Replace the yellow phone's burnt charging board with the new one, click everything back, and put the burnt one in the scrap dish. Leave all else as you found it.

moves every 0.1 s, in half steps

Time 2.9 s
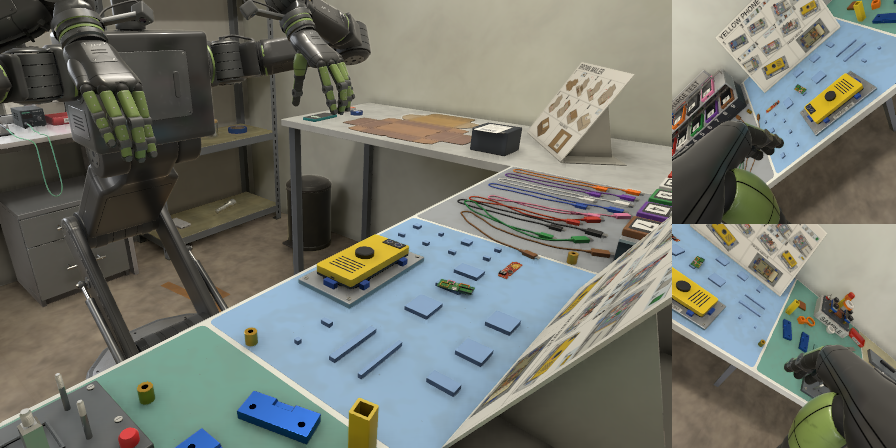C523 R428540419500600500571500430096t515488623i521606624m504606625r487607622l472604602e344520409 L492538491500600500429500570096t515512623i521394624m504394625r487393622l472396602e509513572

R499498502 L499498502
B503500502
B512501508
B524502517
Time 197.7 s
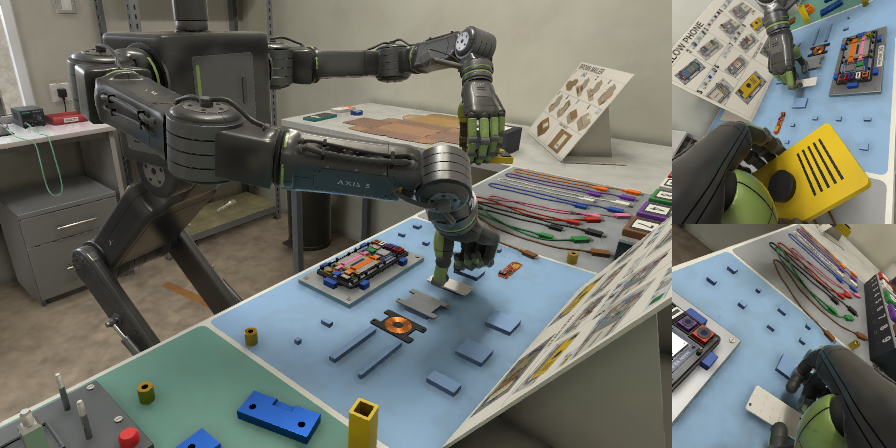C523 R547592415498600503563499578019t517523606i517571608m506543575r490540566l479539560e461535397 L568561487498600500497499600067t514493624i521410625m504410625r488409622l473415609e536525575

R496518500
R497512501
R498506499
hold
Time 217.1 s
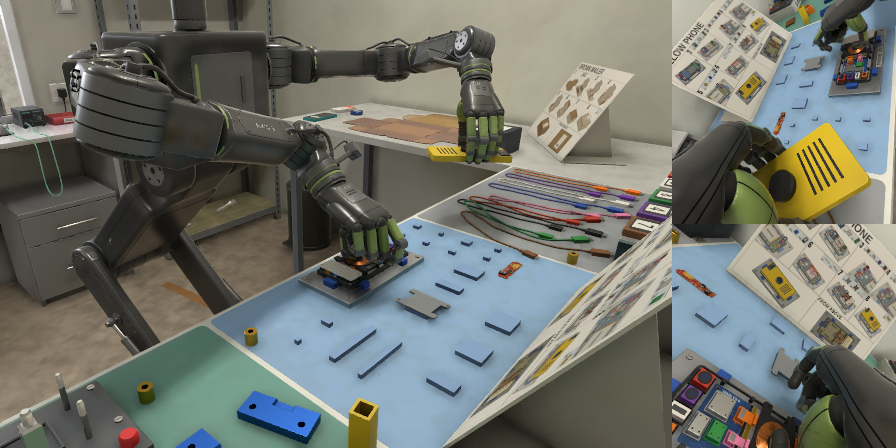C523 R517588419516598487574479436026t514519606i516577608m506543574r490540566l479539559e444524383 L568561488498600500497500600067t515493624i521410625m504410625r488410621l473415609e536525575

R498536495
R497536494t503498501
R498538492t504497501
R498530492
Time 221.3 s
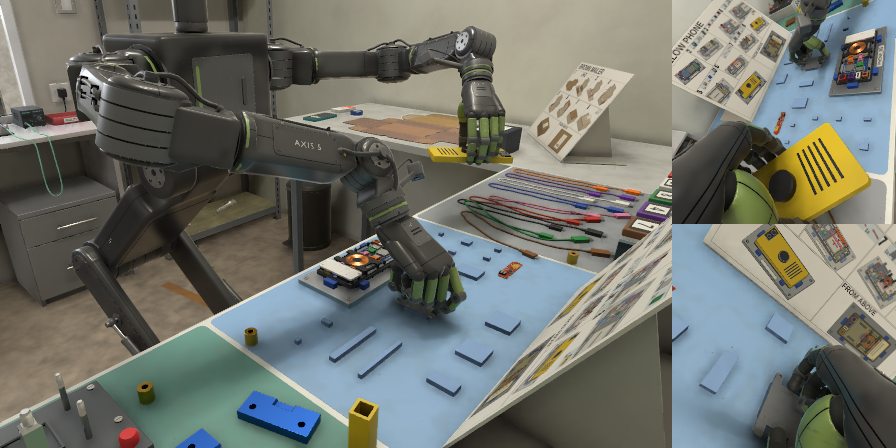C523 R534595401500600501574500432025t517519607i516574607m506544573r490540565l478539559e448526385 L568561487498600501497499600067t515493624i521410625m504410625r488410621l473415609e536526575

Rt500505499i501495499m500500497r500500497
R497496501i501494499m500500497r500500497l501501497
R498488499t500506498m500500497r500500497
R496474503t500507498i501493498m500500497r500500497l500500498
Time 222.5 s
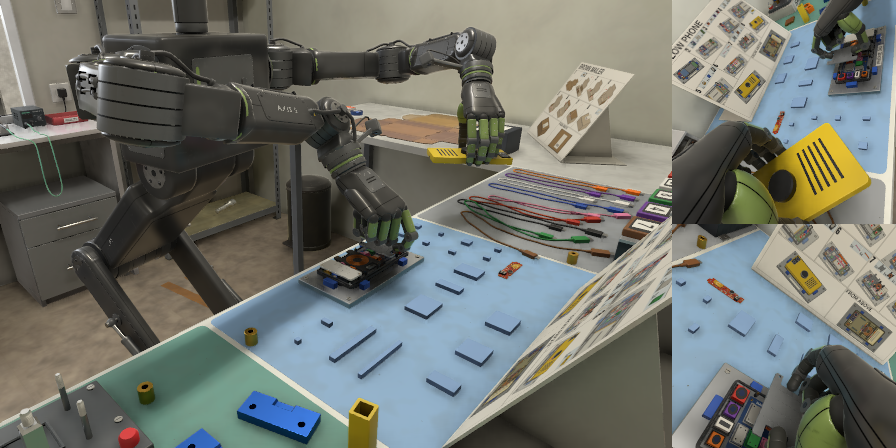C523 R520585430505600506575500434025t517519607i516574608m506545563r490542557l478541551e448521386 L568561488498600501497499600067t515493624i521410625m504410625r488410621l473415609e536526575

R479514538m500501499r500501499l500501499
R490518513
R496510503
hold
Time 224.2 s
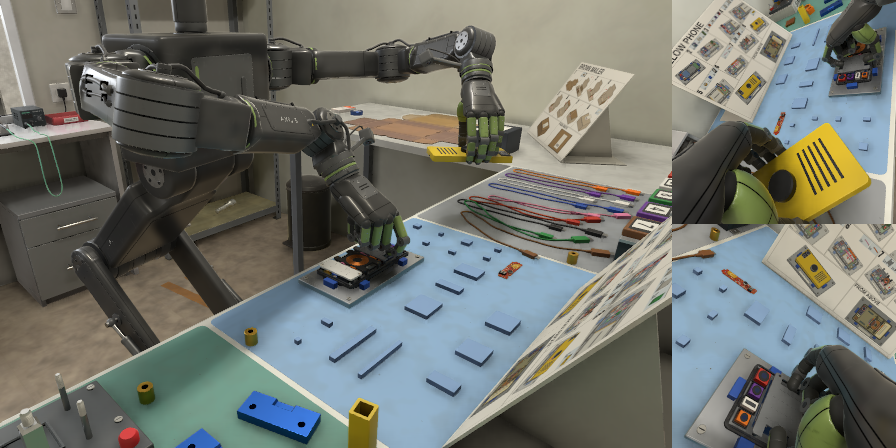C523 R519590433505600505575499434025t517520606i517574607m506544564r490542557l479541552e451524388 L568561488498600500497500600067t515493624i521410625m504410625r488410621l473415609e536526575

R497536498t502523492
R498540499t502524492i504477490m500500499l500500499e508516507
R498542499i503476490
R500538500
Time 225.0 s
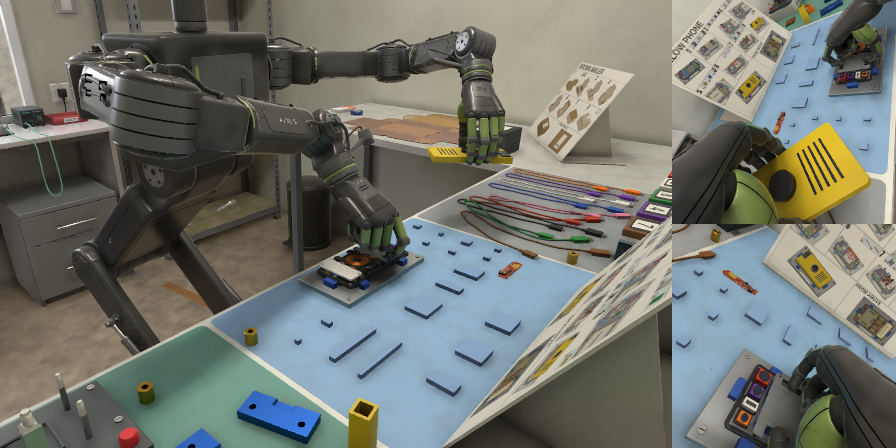C523 R519590433506600506575499434024t516519607i516574607m506544564r490543556l478541551e451524387 L568561488498600501497499600067t515493624i521410625m504410625r488410621l473415609e536526575

Rt503526490m500501499l500501500 Lt507438476r499510500
hold
Rt501514496i502486495
Rt500499500i500499500m500499501l500499500
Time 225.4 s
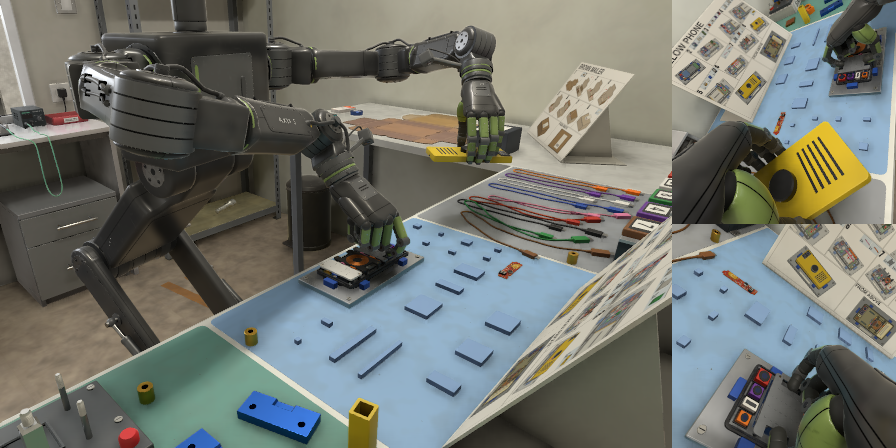C523 R519590433506600506575499434025t516519607i516574608m506545563r490543556l478542551e451524387 L568561488498600500497499600067t517493624i520410625m504410626r487411622l473415609e536526575

Rt500498500i500502500
Rt499497501i500503500
Lt503438476
hold
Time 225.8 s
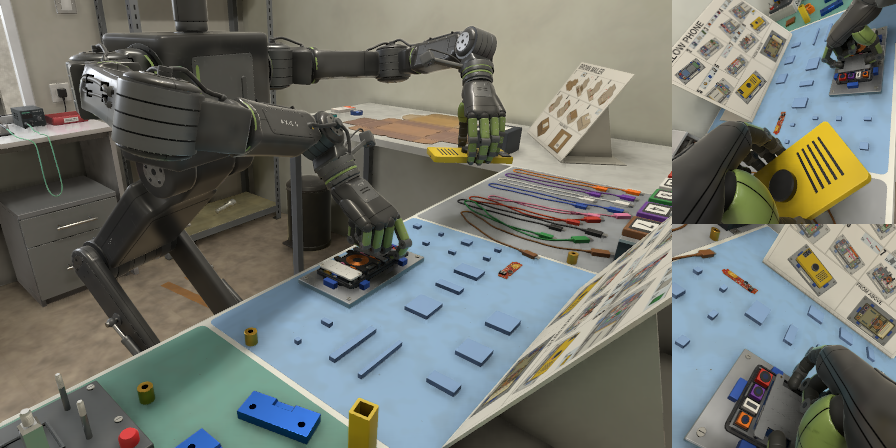C523 R520591433506600505575499434029t516516607i516576607m506544564r490543556l478541551e451525388 L568561487498600501497499600067t517493624i520410625m504410626r487411622l473415609e536526575

Rt499500501
hold
hold
R498498499
R498494499
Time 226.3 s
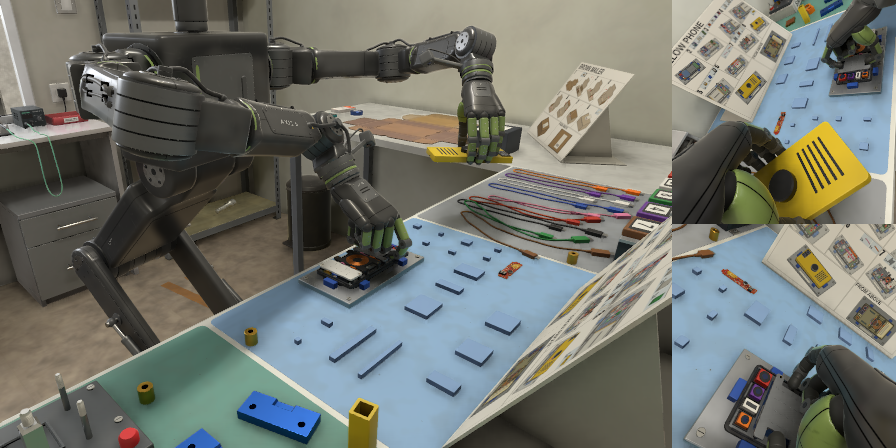C523 R520591433506600505575499434030t515516608i516576607m506544564r490543556l478541551e451525388 L568561488498600500497499600067t517493624i520410625m504410626r486411622l473415609e536526575

R498488499 Lt502438476r501509500
R498480499
R498474499
R497478501t501501499i500501500m500500503r500498502l501499502
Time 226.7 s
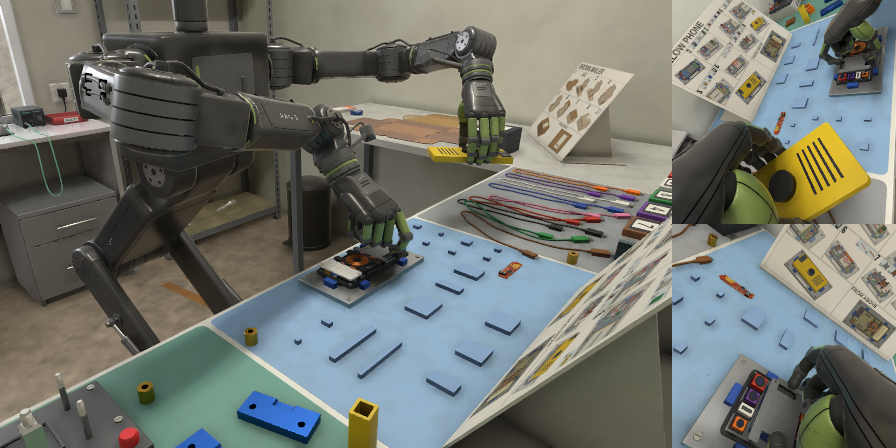C523 R520588433506600505575499434029t515516608i516576607m506544564r490543556l478541551e451523387 L568561487498600501497499600067t515493624i520410625m504410626r487410622l473415609e536525575

R497488501t501500499m500500506r500497504l501499503
Rt501500499m500499507r500497504
Rm500500506r500499506l501499505
Rm500500504
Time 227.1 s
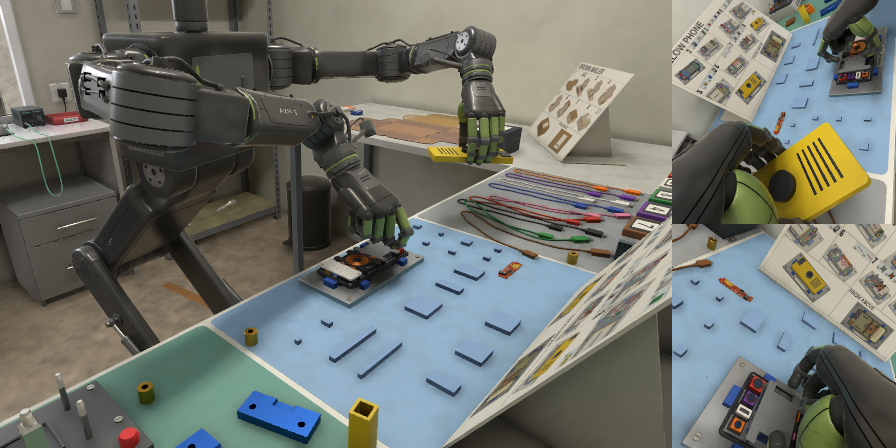C523 R520586433506600505575499434029t516516607i516577607m506543571r490540561l479540555e451522387 L568561487498600500497499600067t515493624i520410625m504410626r487410622l473415609e536526575

R499498497497502498500t501501499i500499500m500500503l500500504
R504496493493502496500t500501499r500500502l500500502
R512496486486500492500r500500502l500500502
R521498479479500488500e519490515
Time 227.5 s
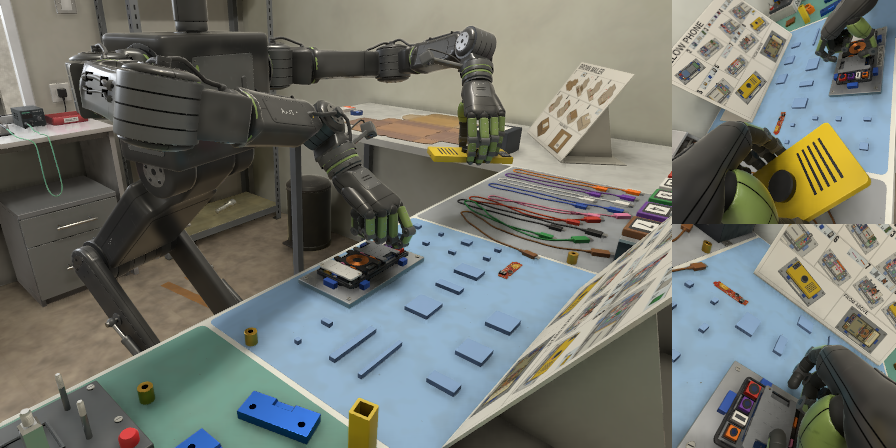C523 R521586431509600500574493434027t516517606i516576607m506543574r490540565l479539559e452522388 L568561487498600500497499600067t515493624i520410625m504410626r487410622l473415609e536525575

R521502479479500488500e519496515
R515504485484500491500
R507512492491500495500
R500514496
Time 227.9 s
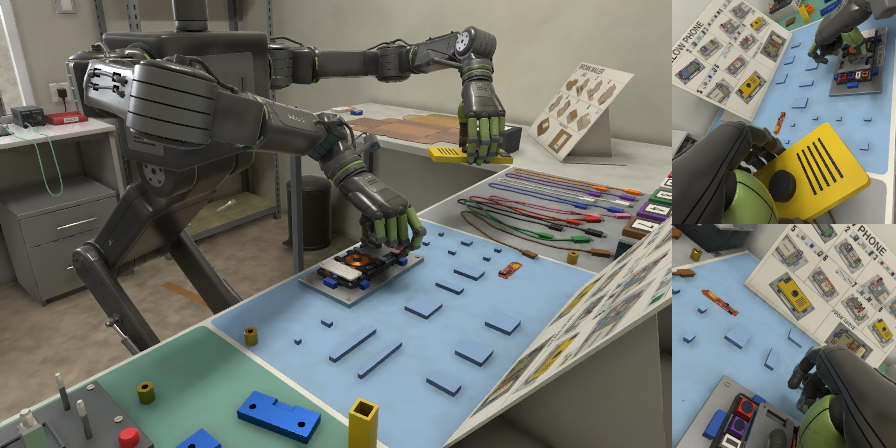C523 R525587428515598488574480435027t516518606i516576607m506543574r490540566l479539560e455522390 L568561487498600501497499600067t515493624i520410625m504410626r487410622l473415609e536525575

R497514498498500499500
R497516498
R497522496
R497530496
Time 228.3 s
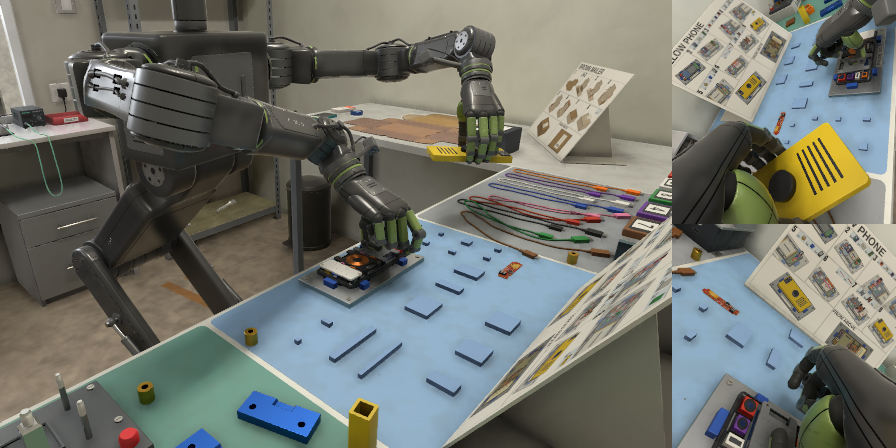C523 R525588428516598487573479435026t515519606i516576607m506543574r490540566l479539560e455523391 L568561488498600500497500600067t515493624i520410625m504410626r487410622l473415609e536525575

R498536495t502498501
R497540494
R498542492t504496502
R498544492t504495502
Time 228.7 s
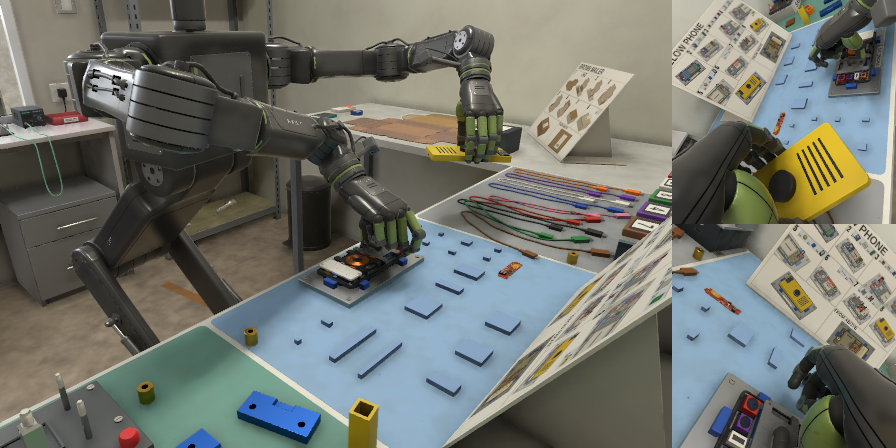C523 R525589428516598488574480435025t514520605i516576607m506543574r490540566l479539560e455524391 L567561488498600500497500600067t515493624i520410625m504410626r487410622l473415609e536525575

R503502495500500500500
Rt505494502
hold
Rt501500500
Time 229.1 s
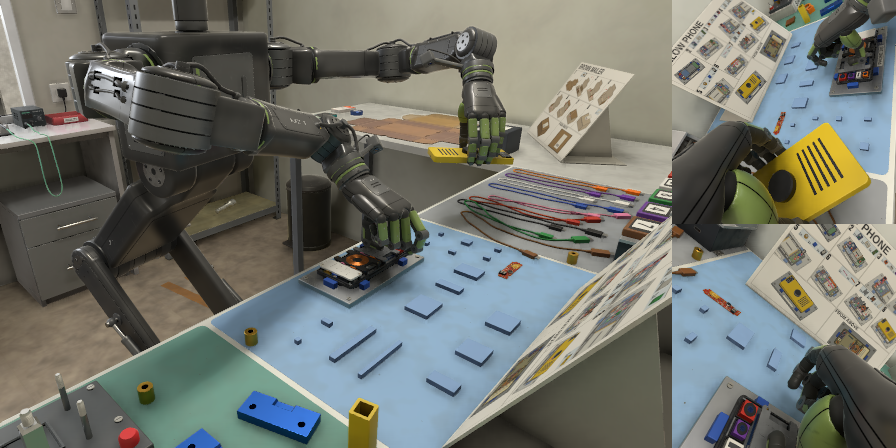C523 R526588428515598489574481435029t517516607i516576607m506543574r490540566l479539560e455524390 L568561487498600501497499600067t515493624i520410625m504410626r487410622l473415609e536525575

hold
R492502502
R487492502497500498500t501500500
R483482506
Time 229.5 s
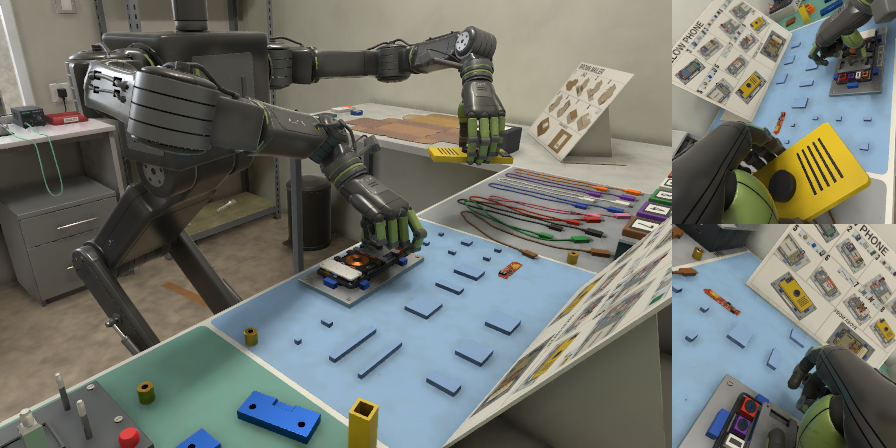C523 R525588428515598488574480435028t517517607i516576607m506543574r490540566l479539560e455524390 L568561487498600501497499600067t515493624i520410625m504410626r487410622l473415609e536525575

R481474510497500496500t499500500
R482478511
hold
hold
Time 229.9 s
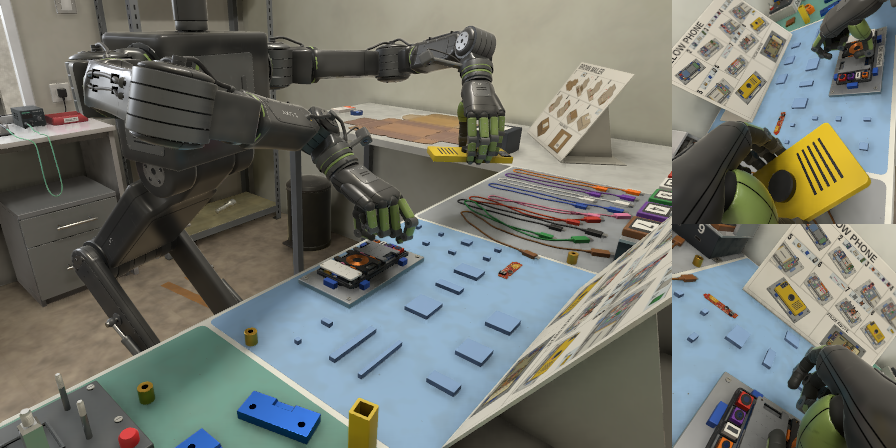C523 R522584430517598487574478436028t516517607i516576607m506543574r490540566l479539560e454522390 L568561488498600500497499600067t515493624i520410625m504410626r487410622l473415609e536525575

hold
hold
R495480497e497482498
R489462491 L495498497
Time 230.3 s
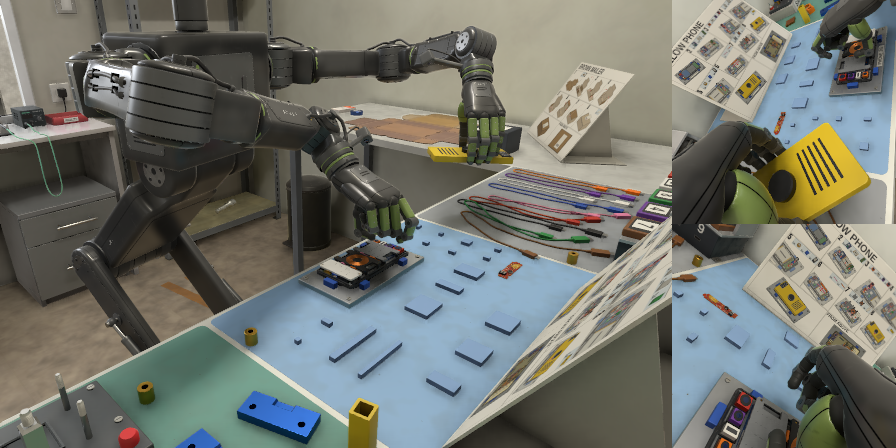C523 R522583430517598486574478436028t516517607i516576607m506543574r490540566l479539560e454521390 L568561487498600501497499600067t515493624i520410625m504410626r487410622l473415609e536525575

R466456472503500504500 L486498488500496500500
R441462449505500507500 L473498471500490500500
R426472431507500508500e404480446 L453504449500482500500
R419482427507500508500e390484447 L437514433501474498500
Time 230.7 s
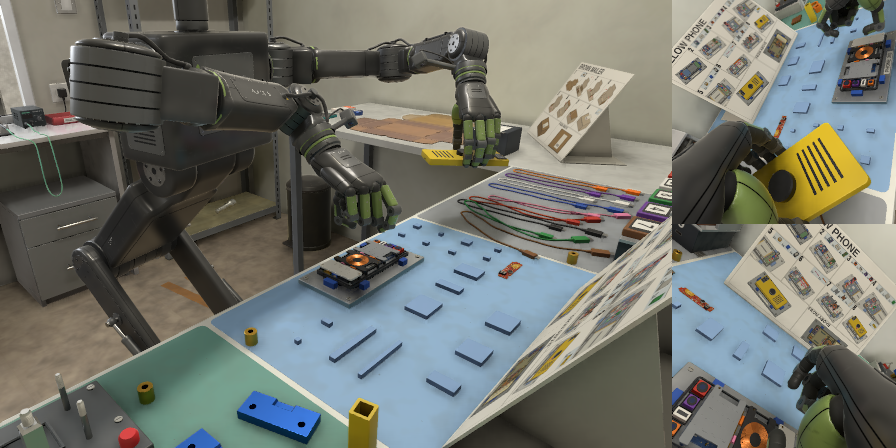C523 R512575420513599489574483435028t516517607i516576607m506543574r490540566l479539560e440516382 L563562481497600500490500599067t515493624i520410625m504410626r487410622l473415609e537525574

R417486426509500509500e384492458 L429520426501472498500
R419488427509500509500e375500465 L428522423500472500500
R421486428507500508500e374504475 L429522422499470502500
R419488427507502508500e373504489 L428524423502470501500
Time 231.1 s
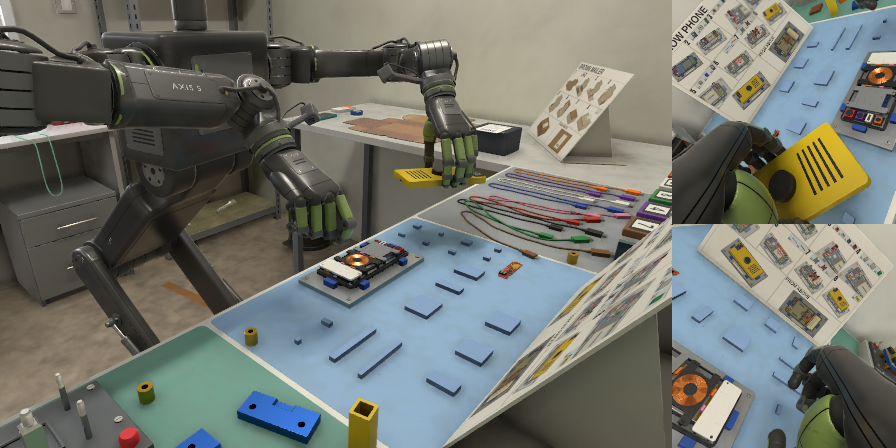C523 R494573405507600495575492435028t516517607i516576607m506543574r490540566l479539560e413515374 L548567465498600500469499595067t515493624i520410625m504410626r487410622l473415609e540524563

R421488428507502508500 L430522424500470500500
R425488433507500508500 L430522424500470500500
R441488449505500507500 L430520424500470500500
R460492466 L430524424500470500500
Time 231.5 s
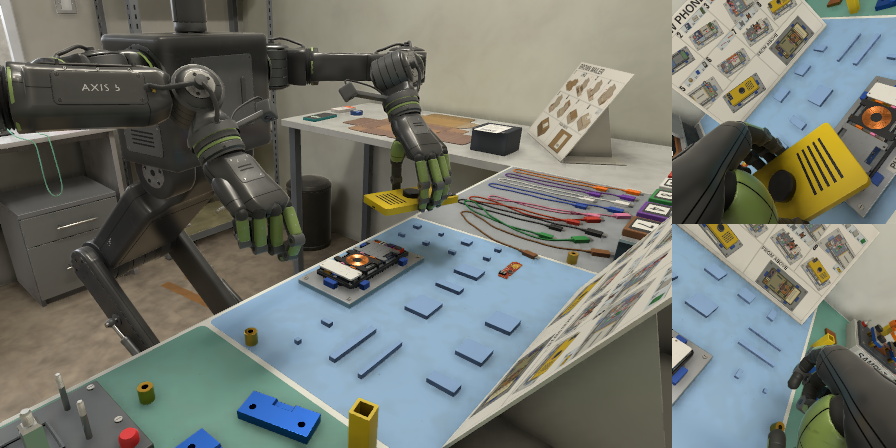C523 R479571391501600500575499434028t516517607i516576607m506543574r490540566l479539560e389518375 L533572448498600500450499586067t515493624i520410625m504410626r487410622l473415609e541525543

R481496485501500503500 L432522425500470500500e486506389
R495498497 L434522426500470500500e477506386
L438528431500472500500e471512397
L444536441500476500500e467520411
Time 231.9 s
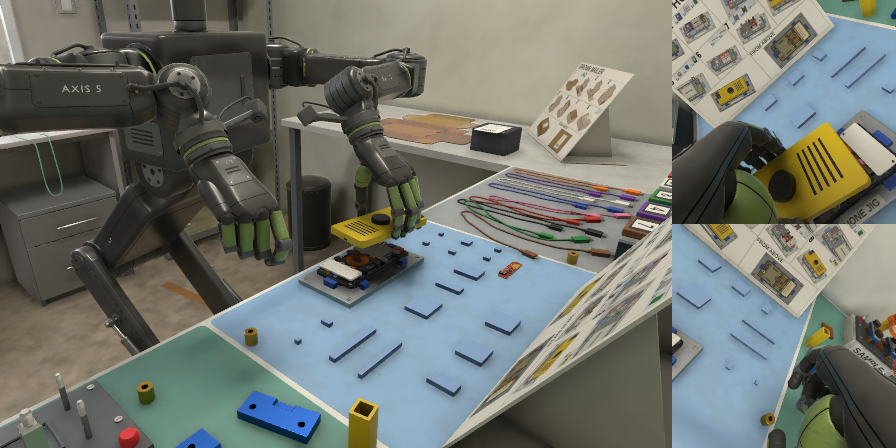C523 R476571388500600500575500434028t516517607i516576607m506543574r490540566l479539560e386519376 L519578431498600500432498573067t515493624i520410625m504410626r487410622l473415609e536527519

L463536463498486499500e475520442
L484536487498494499500
L496520500
hold
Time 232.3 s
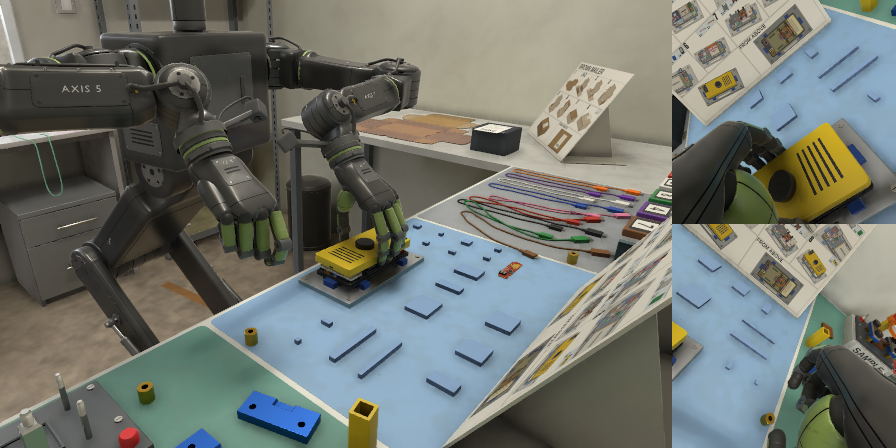C523 R476570388500600500575500434028t516517607i516576607m506543574r490540566l479539560e386519376 L514585426498600500427499568067t515493624i520410625m504410626r487410622l473415609e533531511

hold
L499498502
hold
hold
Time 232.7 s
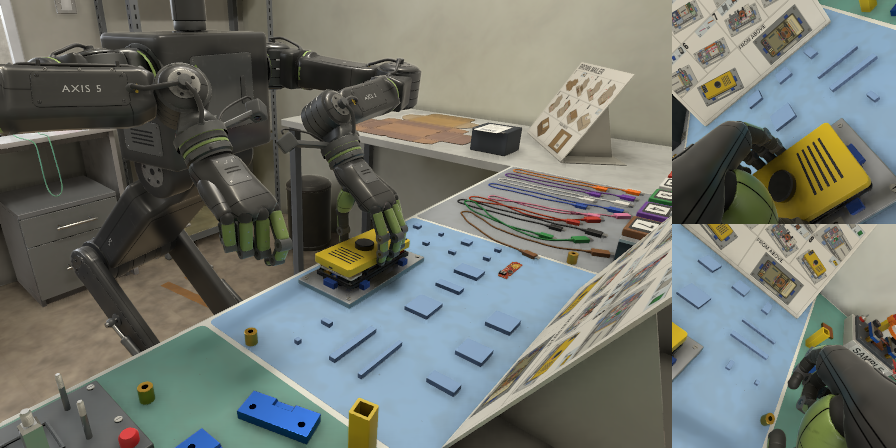C523 R476570388500600500575500434028t516517607i516576607m506543574r490540566l479539560e386519376 L514585426498600499427499569067t515493624i520410625m504410626r487410622l473415609e533531511

R501496503
R502496505
hold
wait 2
L501502503500496500500
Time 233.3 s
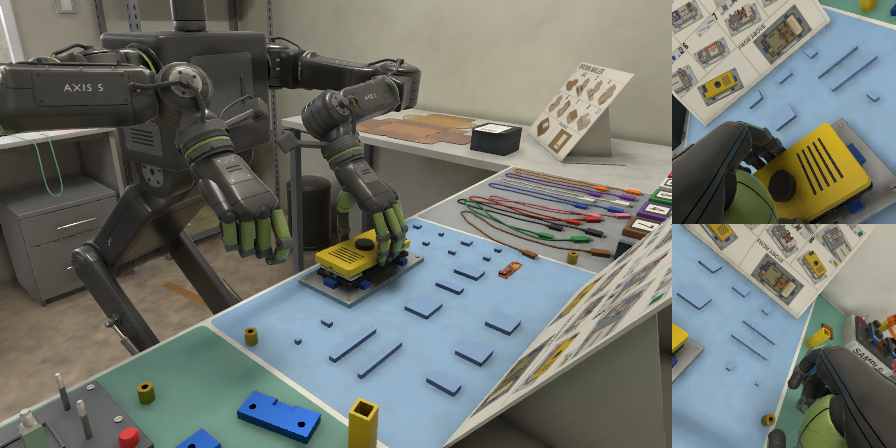C523 R477570389500600500575500434028t516517607i516576607m506543574r490540566l479539560e386519376 L514585426498600499427499569067t515493624i520410625m504410626r487410622l473415609e533531511

L501508503499494497500
L500512504
L500510504
R499496502 L501510503500498500500
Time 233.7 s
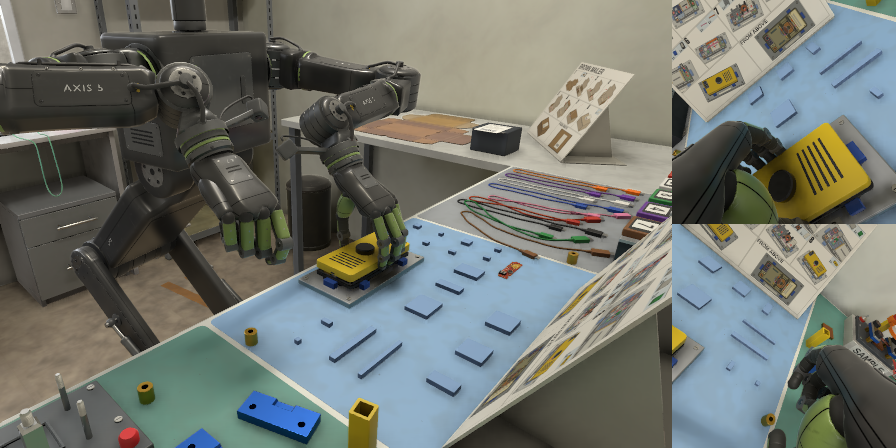C523 R477570389500600500575500434028t516517607i516576607m506543574r490540566l479539560e386519376 L514587426499600499426500567067t515493624i520410625m504410626r487410622l473415609e533533511

L499508502
L499504502
hold
hold
L499508502
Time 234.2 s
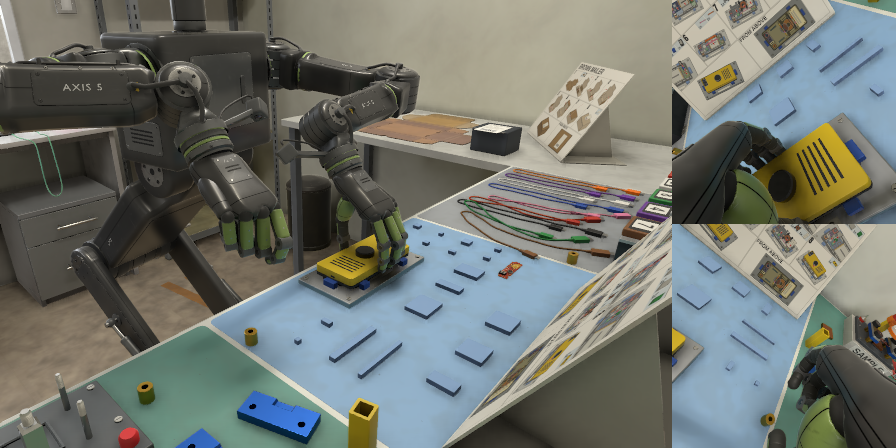C523 R477570389500600500575500434028t516517607i516576607m506543574r490540566l479539560e386519376 L514588426499600499425500566067t514493624i520410625m504410626r487410622l473415609e532534511

L499516502
L501522503
L501532503
L501540503t507437476i500536494m501520497r501509500
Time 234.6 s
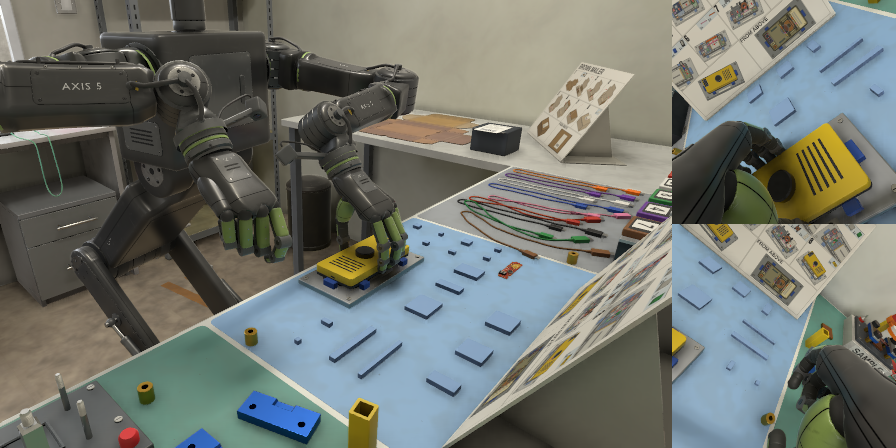C523 R476570389500600500575500434028t516517607i516576607m506543574r490540566l479539560e386518376 L514589426500600498425501566067t514493624i520411625m504410625r487410622l473415609e532534511

L501546503
L501546503
hold
L501534503
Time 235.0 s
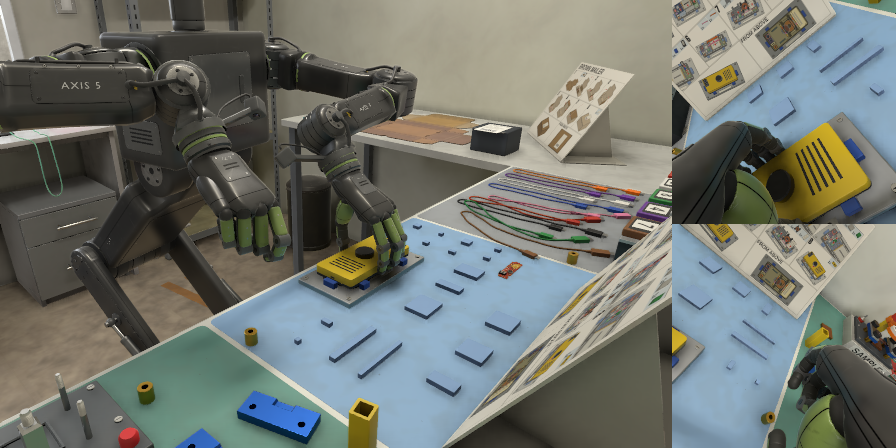C523 R476570389500600500575500434028t516517607i516576607m506543574r490540566l479539560e386519376 L514590426501600497425503566067t514493624i521411625m504411625r488410622l473415609e532535511

L501524503
L501512503
L501500503e502490501
L499498502
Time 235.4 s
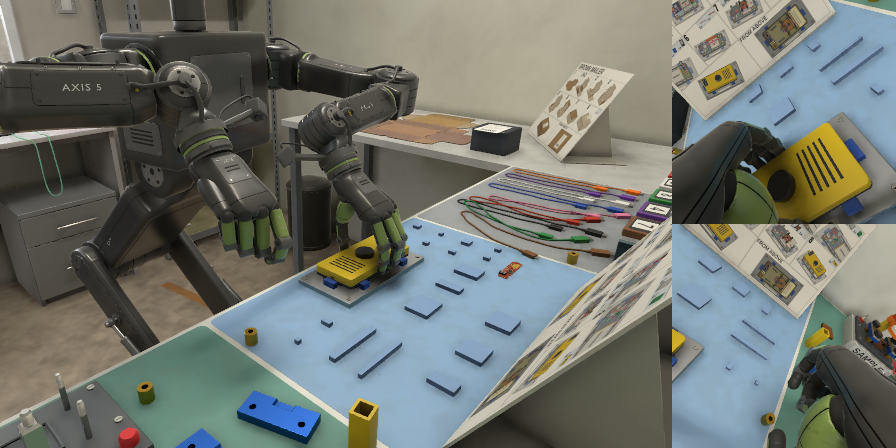C523 R476570389500600500575500434028t516517607i516576607m506543574r490540566l479539560e386519376 L514589426500600499425501566067t515494624i521411625m504411625r488410622l473415609e532534511

hold
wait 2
Lt504449486i499527497m500515498r500507500
Lt501482499i500509500m500505500r500502500
Lt500501500i500499500m500499500r500499500l500499500
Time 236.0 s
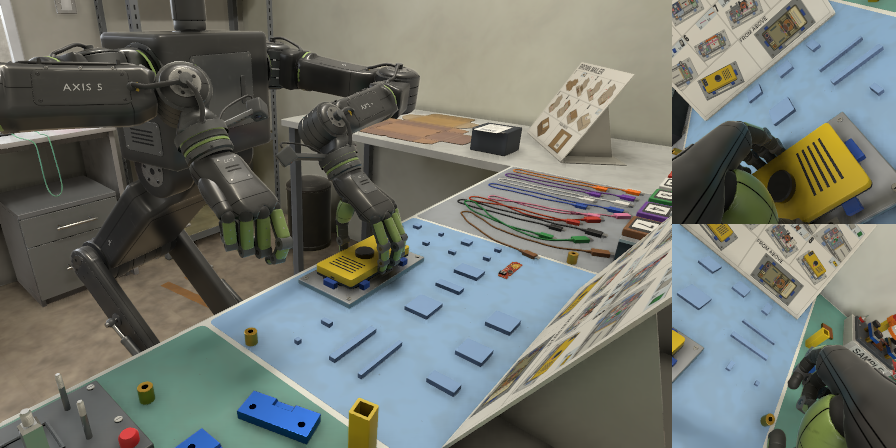C523 R477570389500600500575500434028t516517607i516576607m506543574r490540566l479539560e386518376 L514589426500600499425501566069t515494624i521411625m504411625r488410622l473415609e532534511

Lt500503499i500497500m500497500r500497500l500497500
Lt500504499i500495500m500495500r500495500l500495499
Lt501517498i500487500m500483500r500486500l500488496
Lt501513500i500489500m500487500r500489500l500491497
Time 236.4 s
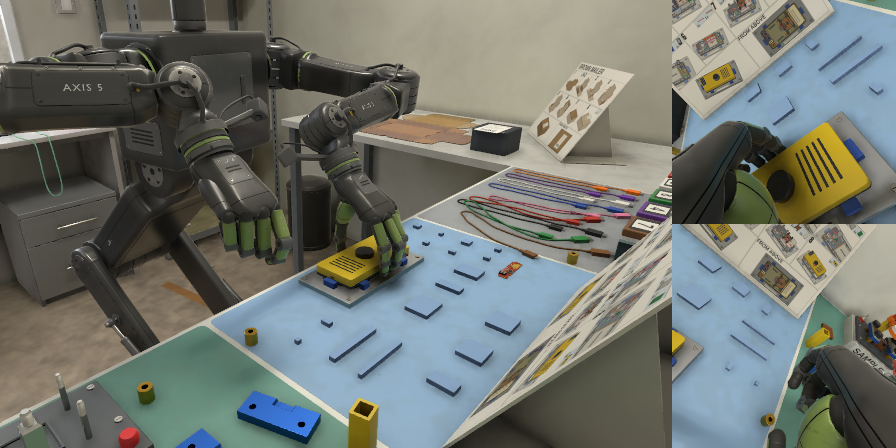C523 R477570388500600500575500434028t516517607i516576607m506543574r490540566l479539560e386518376 L514589426499600499425500566078t515499623i521406625m504406625r488406622l472410609e532534511

Lt500505501i500495500m500496500r500496500l500494497
Lt500496501i500504500m500506500r500504500l500498499
Lt500495501i500505500m500507500
Lt500497500i500502499m500504500l500500501
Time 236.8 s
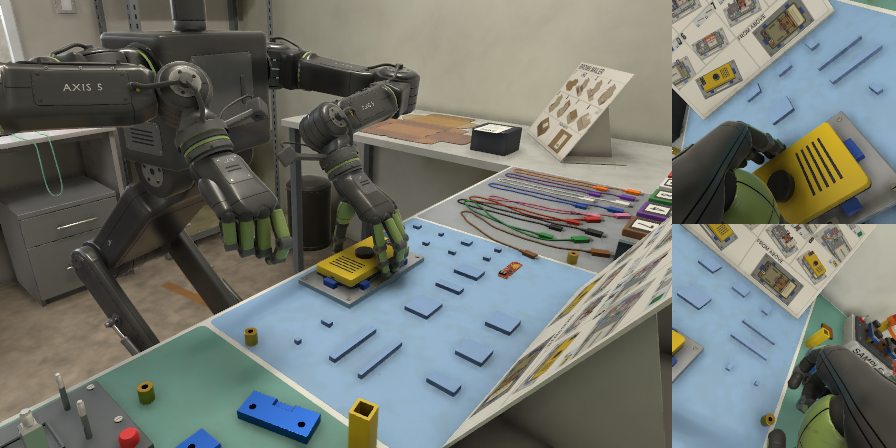C523 R477570389500600500575500434028t516517607i516576607m506543574r490540566l479539560e386518376 L514589426499600499425500566089t515506624i521404627m504401625r488400622l472401605e532534511

L501496503i501495498l500501500
Lt500499500i501493497
Li501496497l500499499
L499496502i500498498
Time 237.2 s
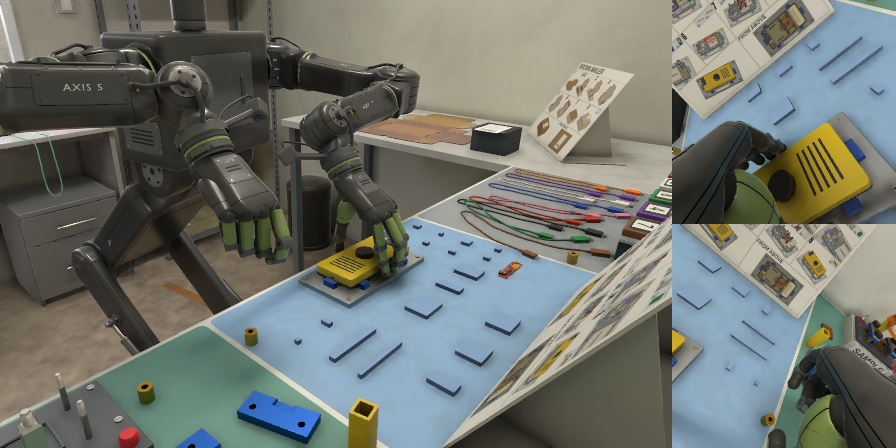C523 R477570389500600500575500434028t516517607i516576607m506543574r490540566l479539560e386518376 L514589426499600499425500566088t515505624i521401626m504402625r488401622l473405607e532534511

L499490502i500501499
L499480502
L498466503
L500454504
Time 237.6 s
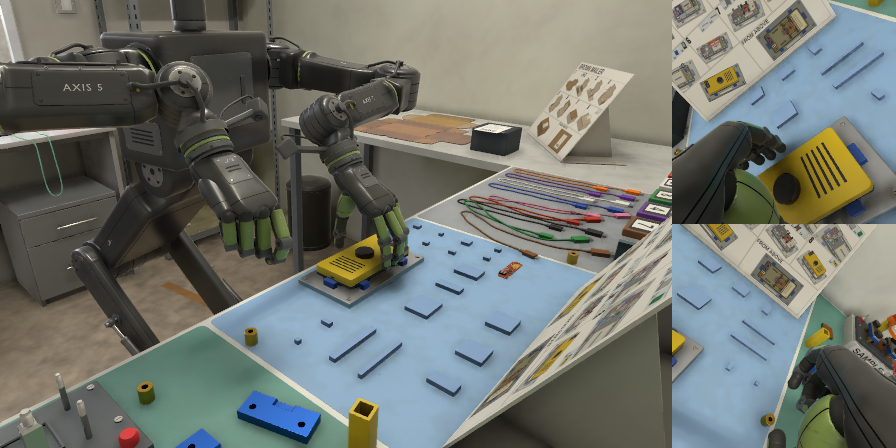C523 R477570388500600500575500434028t516517607i516576607m506543574r490540566l479539560e386518376 L514585426499600499425500566087t515504624i521402625m504402625r488401622l473405607e533532511

L501452503
L499460502
L499476502
hold
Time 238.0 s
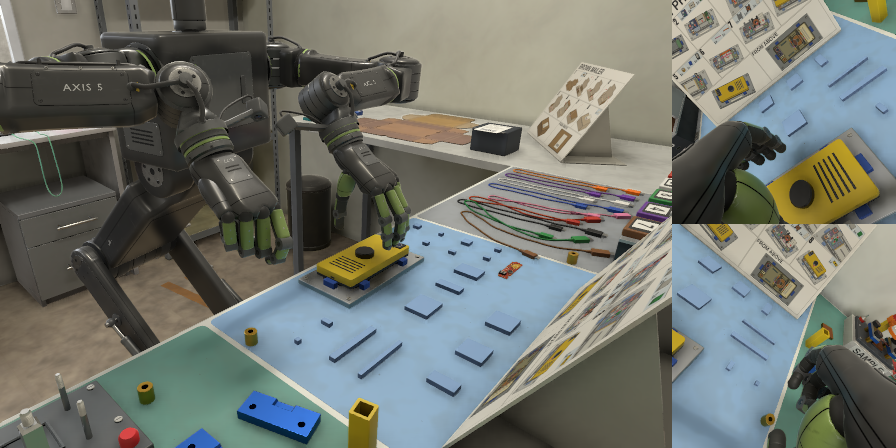C523 R477570389500600500575500434028t516517607i516576607m506543574r490540566l479539560e386518376 L514577426499600499425500566087t515504624i521402625m504402625r488401622l473405607e533528511

hold
hold
L501490510
L502480517
L504468525
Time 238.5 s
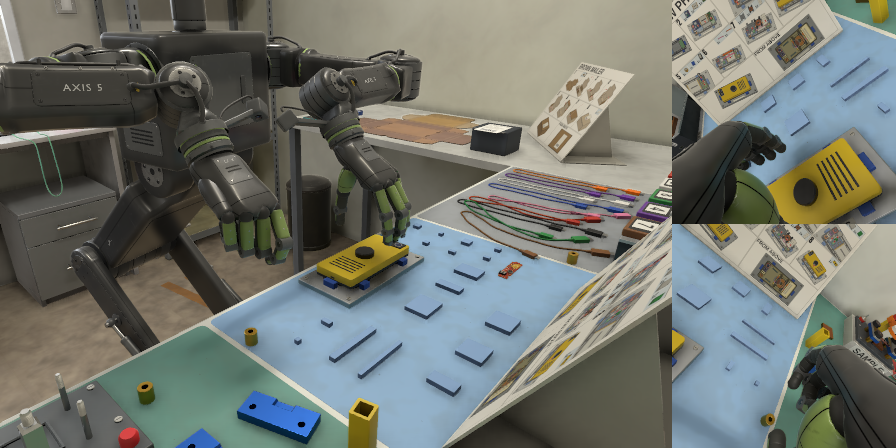C523 R477570388500600500575500434028t516517607i516576607m506543574r490540566l479539560e386518376 L514576428499600499425500566087t515504624i521402625m504402625r488401622l473405607e533527512

Re502500501 L505460532e511474525
L504464530
L502474522
L500488512
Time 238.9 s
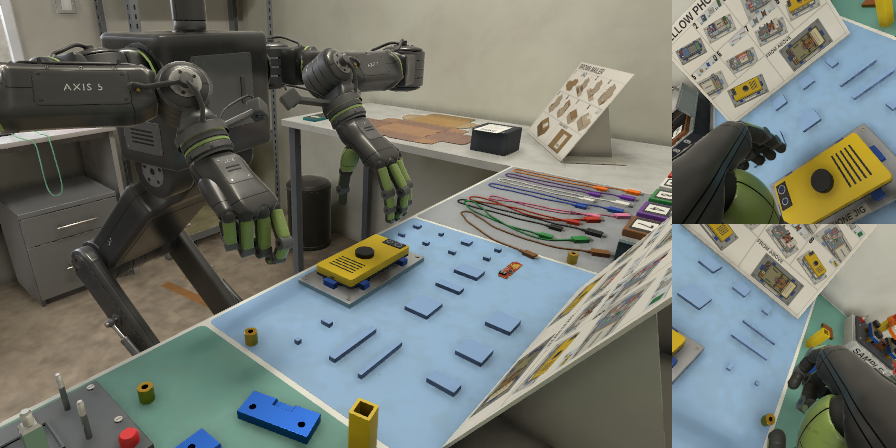C523 R477570389500600500575500434028t516517607i516576607m506543574r490540566l479539560e386518376 L515569433499600499425500566087t515504624i521402625m504402625r488401622l473405607e535523517

hold
hold
hold
hold
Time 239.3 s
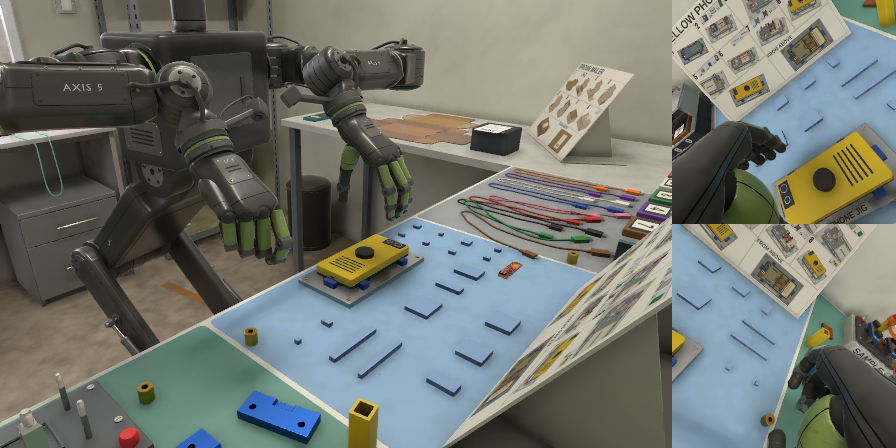C523 R477570388500600500575500434028t516517607i516576607m506543574r490540566l479539560e386518376 L515568433499600499425500566087t515504624i521402625m504402625r488401622l473405607e536523517

hold
hold
hold
hold
